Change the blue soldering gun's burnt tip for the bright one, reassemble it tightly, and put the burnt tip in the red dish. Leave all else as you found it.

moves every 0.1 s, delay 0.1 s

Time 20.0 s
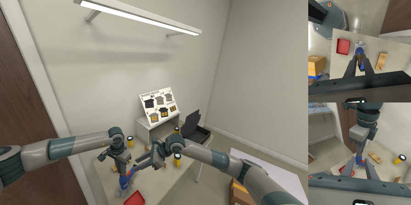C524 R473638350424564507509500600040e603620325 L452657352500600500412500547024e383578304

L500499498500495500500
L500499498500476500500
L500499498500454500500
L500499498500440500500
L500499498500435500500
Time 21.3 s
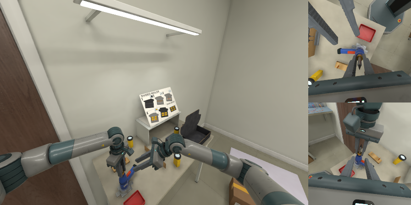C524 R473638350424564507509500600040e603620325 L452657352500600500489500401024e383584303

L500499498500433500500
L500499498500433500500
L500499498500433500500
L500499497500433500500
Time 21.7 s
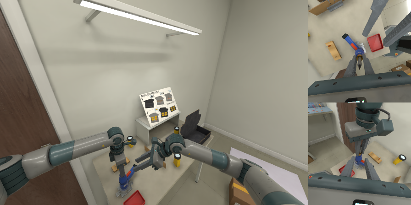C524 R473638350424564507509500600040e603620325 L452657352500600500556500417024e383587302

L500498497500433500500
L500498497500433500500
L500498497500433500500
L500498497500433500500
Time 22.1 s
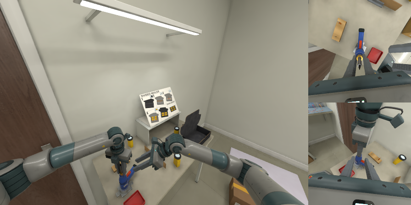C524 R473638350424564507509500600040e603620324 L452657352500600500600500494024e384592301

L500498497500433500500
L500498497500433499500
L501498497500433499500
L501498497500433499500
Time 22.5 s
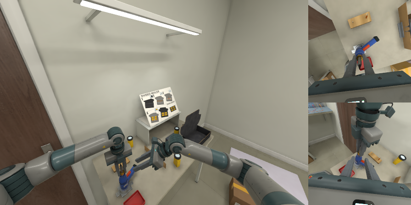C524 R473638350424564507509500600040e603620324 L452657352500600500573500568024e385597300

L501498497500433500500
L501498498500438500500
L501498498500458500500
L501498498500479499500
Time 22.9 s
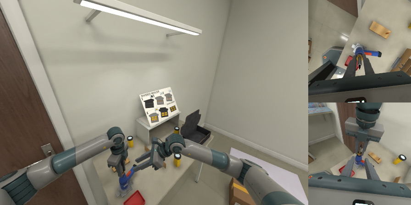C524 R473638350424564507509500600040e603620324 L452657352499600500512500599024e387600299

hold
hold
hold
L501498498500500500510
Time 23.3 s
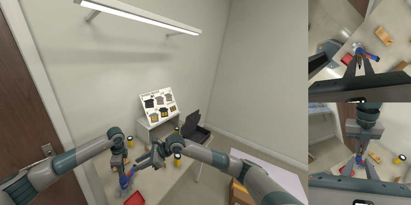C524 R473638350424564507509500600040e603620325 L452657352500600500493500600024e387602299

L501498498500500500509
hold
hold
L499500499500506500500
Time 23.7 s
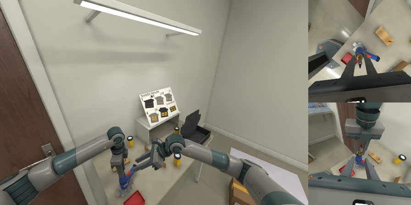C524 R473638350423564507509500600040e603620325 L452657352500600500493500600033e387602300

L499500499500525500500
L499499499500546500500
L499499499500560500500
L500499499500565499500
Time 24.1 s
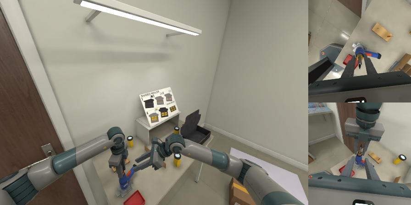C524 R473638350424564507509500600040e603620325 L452657352499600500518500598033e386600300

L500499498500567499500
L500498499500567499500
L499499498500567500500
L499499499501567500500
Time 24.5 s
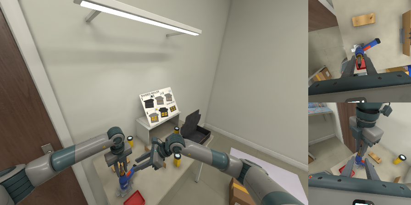C524 R473638350424564507509500600040e603620325 L453657352500600500588500547033e385594301

L499499498500567500500
L500499499500567500500
L500499499500567500500
L500499499500567499500
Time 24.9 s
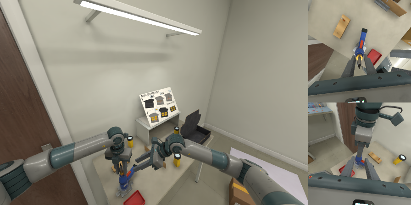C524 R473638350424564507509500600040e603620325 L452657352499600500595501468033e384590302

L499498499500567499500
L499499499500567500500
L500499498500567500500
L500499498500567500500
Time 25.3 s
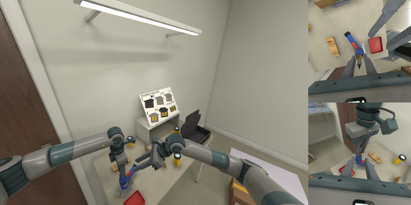C524 R473638350424564507509500600040e603620325 L452657352500600500542500409033e383586303

L500499499500567500500
L499499499500567500500
L500498499500567500500
L500499498500567500500
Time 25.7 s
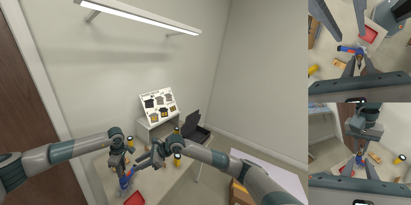C524 R473638350424564507509500600040e603620325 L452657352500600500463500407033e383583303

L500499498500567500500
L499499499500567500500
L499499499500567500500
L500499499500567500500
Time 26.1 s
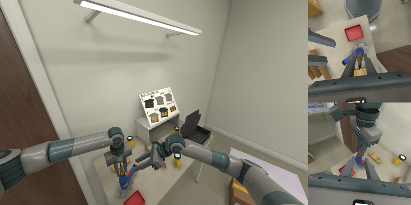C524 R473638350424564507509500600040e603620325 L452657352500600500407500462033e383580304

L500499499500566500500
L500499499500561500500
L499499499500542500500
hold
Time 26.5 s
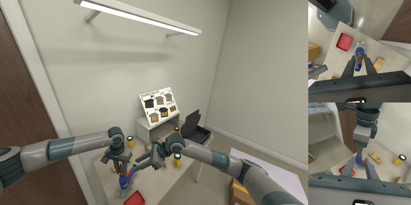C524 R473638350424564507509500600040e603620325 L452657352500600500405500530033e383578304

L499499499500507500500
L500499499500502500481
hold
L500499498
